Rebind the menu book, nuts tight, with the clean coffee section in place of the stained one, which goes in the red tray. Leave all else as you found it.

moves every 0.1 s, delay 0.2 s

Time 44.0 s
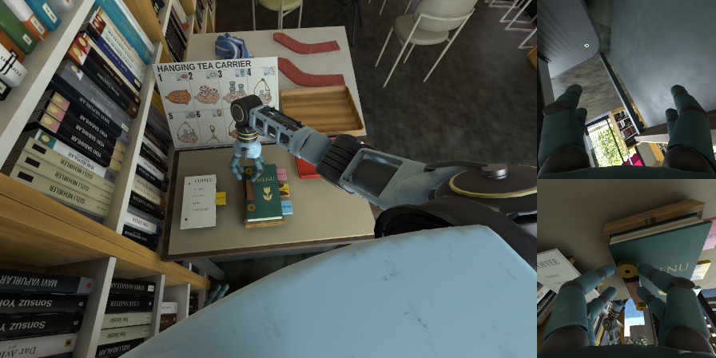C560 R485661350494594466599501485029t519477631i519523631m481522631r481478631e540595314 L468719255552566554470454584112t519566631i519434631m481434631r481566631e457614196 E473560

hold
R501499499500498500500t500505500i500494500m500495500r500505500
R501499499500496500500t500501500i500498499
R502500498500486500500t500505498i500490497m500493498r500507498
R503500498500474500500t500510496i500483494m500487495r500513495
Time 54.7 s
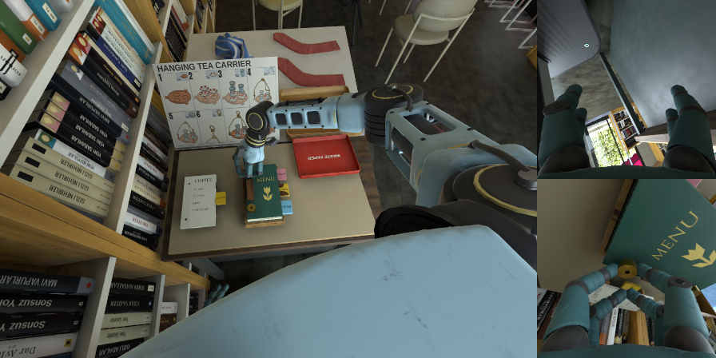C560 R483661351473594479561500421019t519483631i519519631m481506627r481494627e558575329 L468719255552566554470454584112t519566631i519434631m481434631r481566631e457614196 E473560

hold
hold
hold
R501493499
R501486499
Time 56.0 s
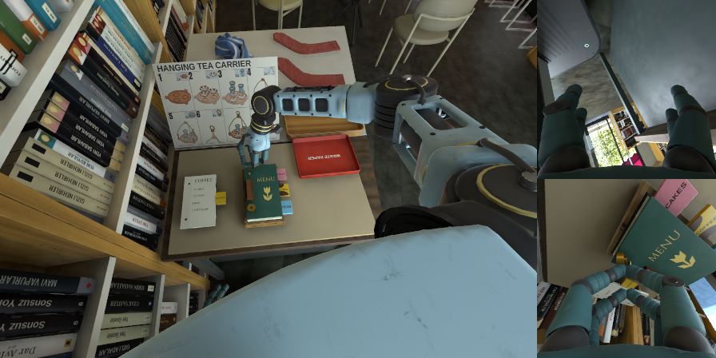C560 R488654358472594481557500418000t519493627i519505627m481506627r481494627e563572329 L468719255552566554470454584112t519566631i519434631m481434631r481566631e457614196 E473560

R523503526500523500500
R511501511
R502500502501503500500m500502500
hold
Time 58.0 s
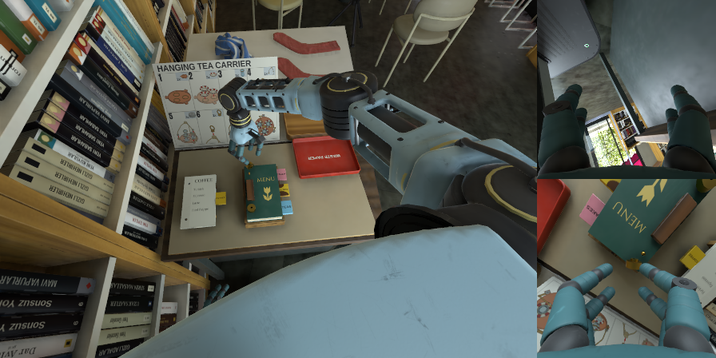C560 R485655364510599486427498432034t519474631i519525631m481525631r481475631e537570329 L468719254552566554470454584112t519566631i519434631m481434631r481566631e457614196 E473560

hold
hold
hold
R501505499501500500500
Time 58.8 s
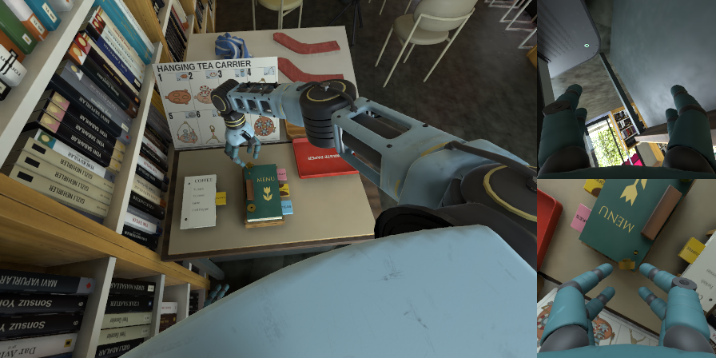C560 R483657363513598484420500439034t519474631i519525631m481525631r481475631e529572326 L468719254552566554470454584112t519566631i519434631m481434631r481566631e457614196 E473560

R501515499
R501509499
R500504499500500500500
hold
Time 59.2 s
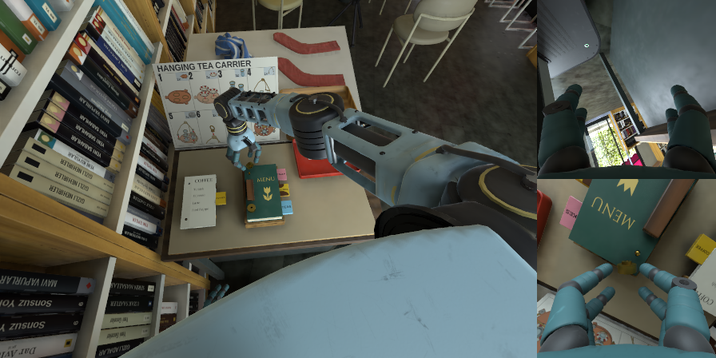C560 R483663363512598484419500441034t519474631i519525631m481525631r481475631e524576322 L468719254552566554470454584112t519566631i519434631m481434631r481566631e457614196 E473560

hold
hold
hold
Rt500506500i500494500m500490500r500506500
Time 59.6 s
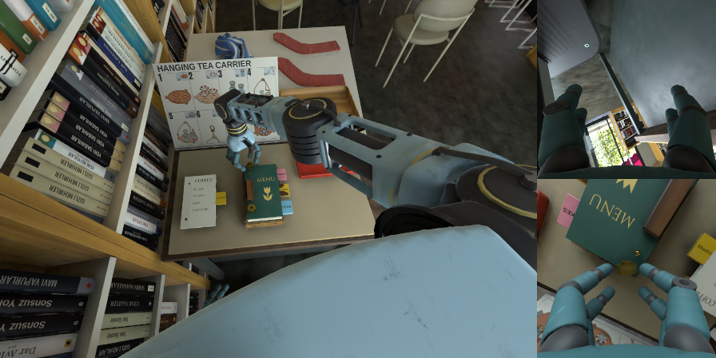C560 R483664363512598484419500441034t519474631i519525631m481525631r481475631e522577320 L468719254552566554470454584112t519566631i519434631m481434631r481566631e457614196 E473560

R501499499
Rt500506500i500494500m500495500r500506500
Rt500506500i500494500m500496500r500506500
Rt500504498i500494498m500495498r500506498
Rt500509496i500485494m500486494r500514494
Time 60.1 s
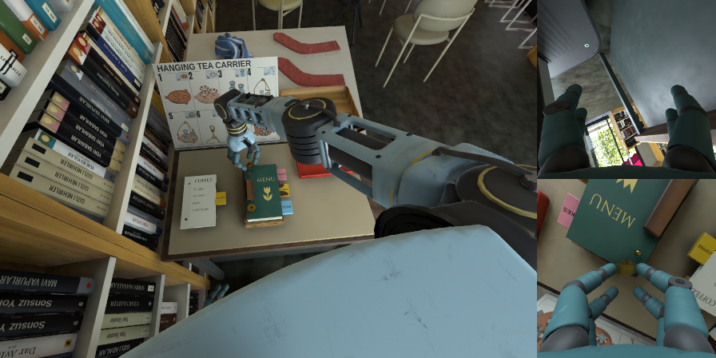C560 R483664364512598484419500441023t519480632i519520632m481517631r481481631e521577320 L468719254552566554470454584112t519566631i519434631m481434631r481566631e457614196 E473560

Rt500514493i500477489m500479490r500520490
Rt500516494i500475489m500480491r500519491
R501497499m500487494
R501496499i500476489
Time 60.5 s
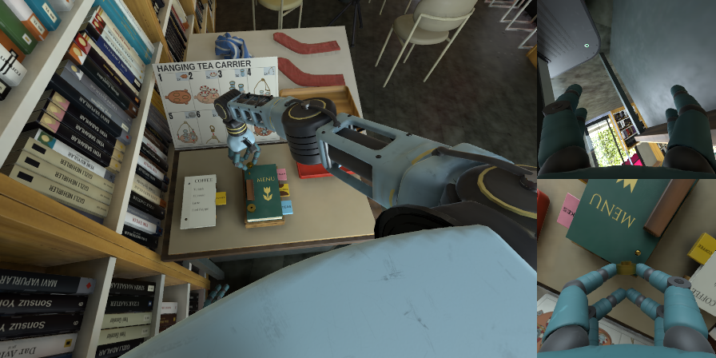C560 R483664364512598484419500441019t519482630i519518631m481505626r481493627e521577320 L468719254552566554470454584112t519566631i519434631m481434631r481566631e457614196 E473560

R501493499
R501491499
R501487499
R501484498
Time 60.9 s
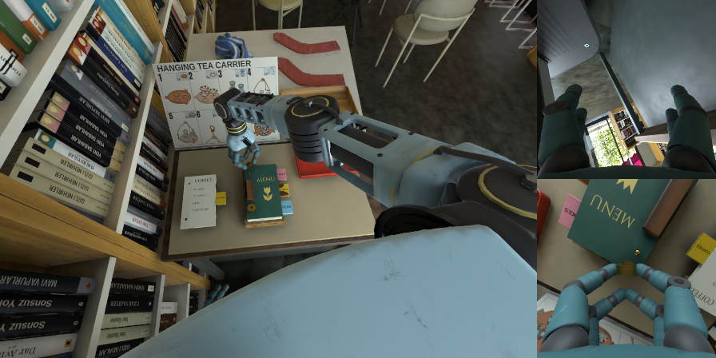C560 R483663364512598484419500441019t519482630i519518631m481505627r481493627e523576321 L468719254552566554470454584112t519566631i519434631m481434631r481566631e457614196 E473560

R501481498
R501480498
R501482498
R501486498
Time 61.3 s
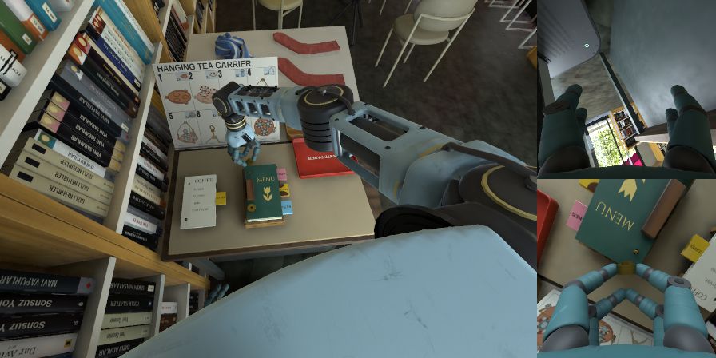C560 R483658364512598484419500441019t519482630i519518631m481505627r481493627e528573325 L468719254552566554470454584112t519566631i519434631m481434631r481566631e457614196 E473560

R501491499
R501495499
hold
hold
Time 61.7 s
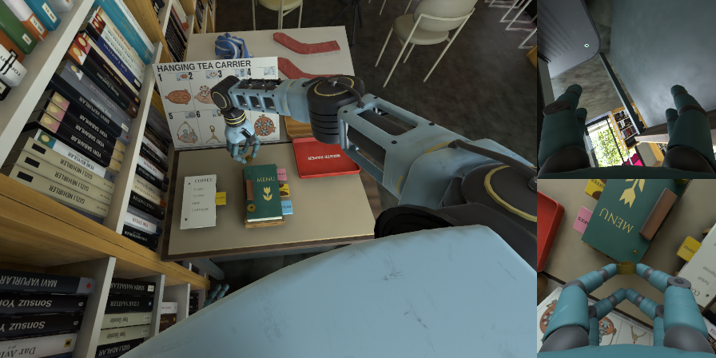C560 R483653363512598484419500441019t519482630i519518631m481505627r481493627e532571327 L468719254552566554470454584112t519566631i519434631m481434631r481566631e457614196 E473560

hold
R505499493503500502500
R511498486507500504500e542490513
R521497474513500508500e568485517
R529496463517501512500e580481513
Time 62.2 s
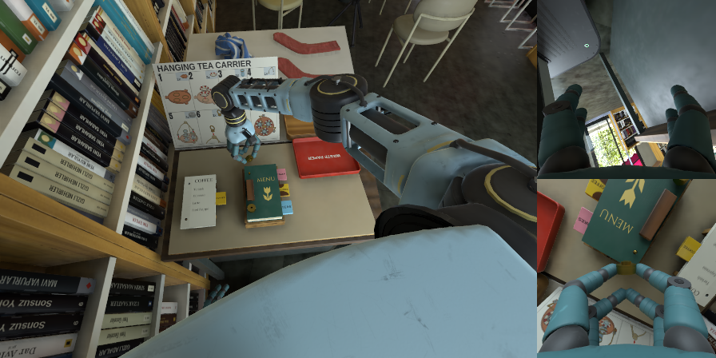C560 R484653363511598485419500441019t519482630i519518631m481505627r481493627e533571327 L468719254552566554470454584112t519566631i519434631m481434631r481566631e457614196 E473560

R536496453520501515500e586483504
R540495446522501518500
R541495441524501519500
R541495440524501519500
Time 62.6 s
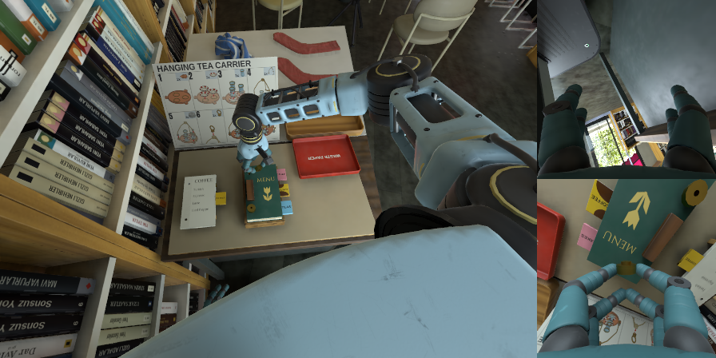C560 R493652352499600506419503442019t519482630i519518631m481505627r481493627e557565332 L468719254552566554470454584112t519566631i519434631m481434631r481566631e456614196 E473560

R540495440525501519500
R540495441525500519500
R540495442526500519500
R540496443526501519500
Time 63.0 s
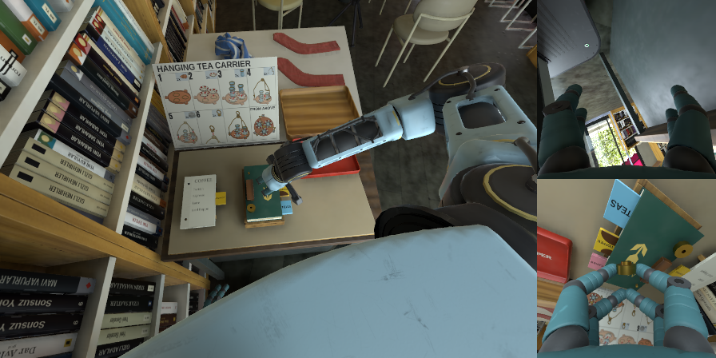C560 R506651335479591535418502443019t519482630i519518631m481505627r481493627e582565326 L468719255552566554470454584112t519566631i519434631m481434631r481566631e456614197 E473560

R538501446526501519500
R534509451527501519500
R527525461526500519500
R519541471525500518500
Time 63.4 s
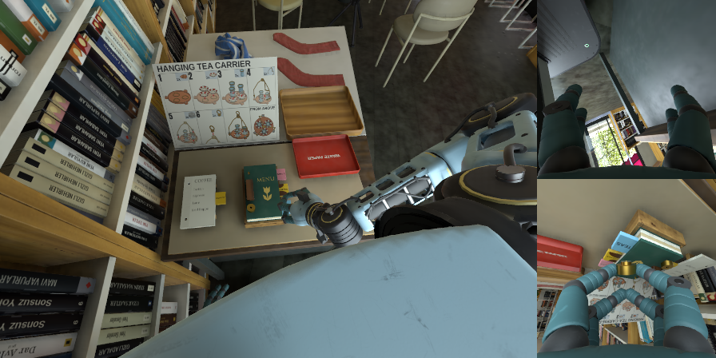C560 R518650318462571559417501445019t519482630i519518631m481505627r481493627e597569313 L467719255552566554471454584112t519566631i519434631m481434631r481566631e456614197 E473560

R511552481522499515500
R505555488519499513500
R501546494513499509500
R499535497
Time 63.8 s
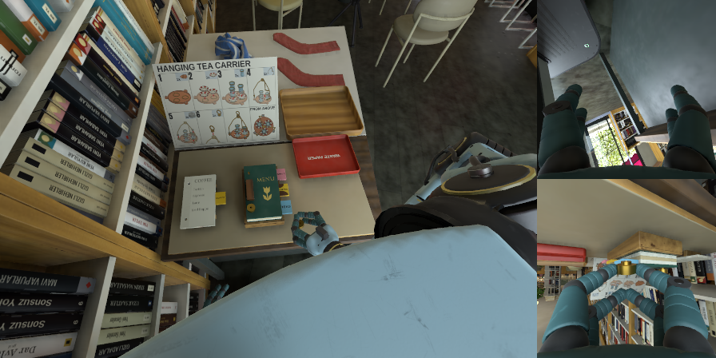C560 R525663309450543575417500445019t519482630i519518631m481505627r481493627e593584307 L467719255552566554471454584112t519566631i519434631m481434631r481566631e456614197 E473560

R500523499
R500516499
R500509500
hold
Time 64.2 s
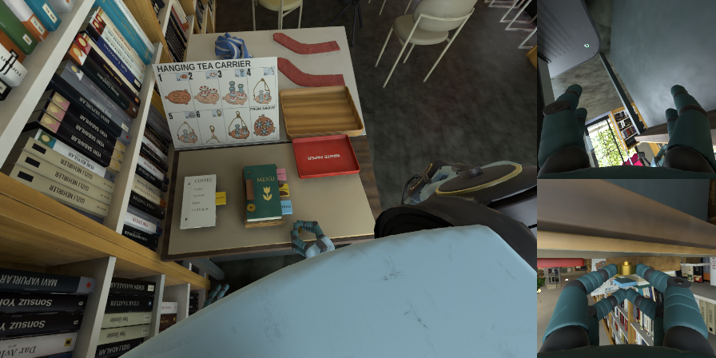C560 R525674308447533578417500444019t519482630i519518631m481505627r481493627e585597302 L468719255552566554471454584112t519566631i519434631m481434631r481566631e456614197 E473560

hold
hold
hold
Rt500509497i500484494m500493497r500507497
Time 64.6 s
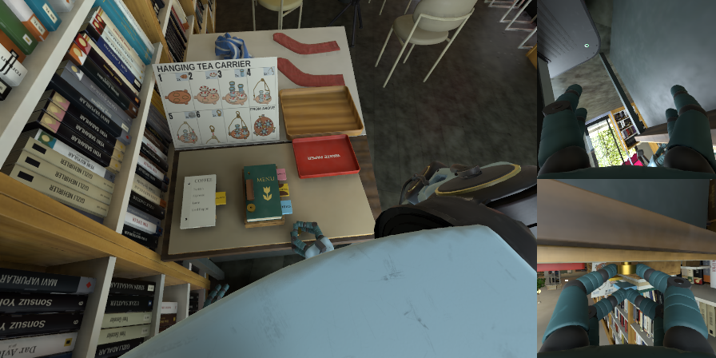C560 R525676308447533578417500444019t519482630i519518631m481505627r481493627e584598301 L468719255552566554471454584112t519566631i519434631m481434631r481566631e456614197 E473560

Rt500502499i500497499m500499499r500501499
Rt500498500i500502500m500502500r500498500
Rt500496500i500504500m500504500r500496500
Rt500493500i500506500m500511501r500490501
Rt500493501i500507500m500514503r500488503
Rt500497500i500504500m500514503r500488503
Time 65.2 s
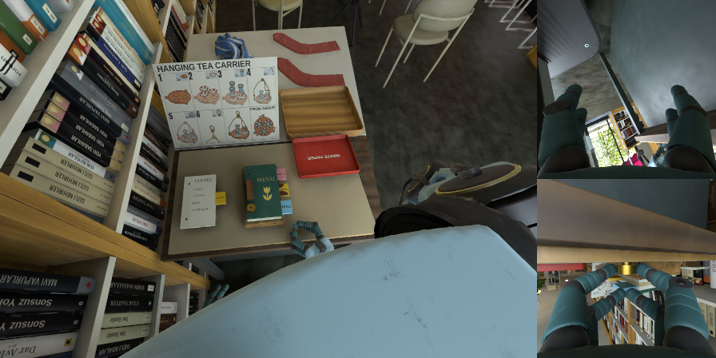C560 R525676308448534578417500444025t519479630i519521631m481507627r481490627e584597301 L468719255552566554471454584112t519566631i519434631m481434631r481566631e456614197 E473560

Rm500510503r500491503
Rt500501500m500507502
Rr500496501
hold
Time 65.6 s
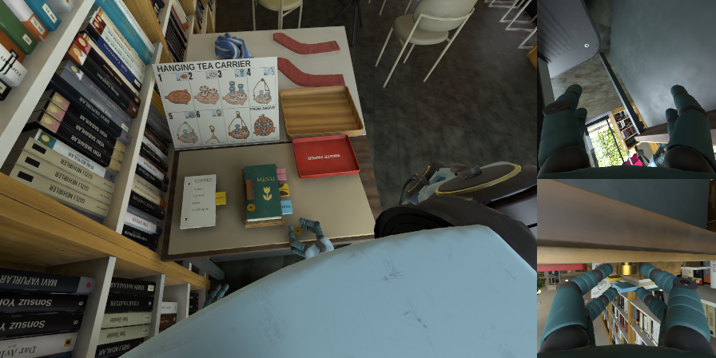C560 R525676308448534578417500444034t519475631i519526631m481522630r481478630e584597301 L468719255552566554471454584112t519566631i519434631m481434631r481566631e456614197 E473560

hold
R500497499
R500489499
R499478499500501500500
R499465500499502500500
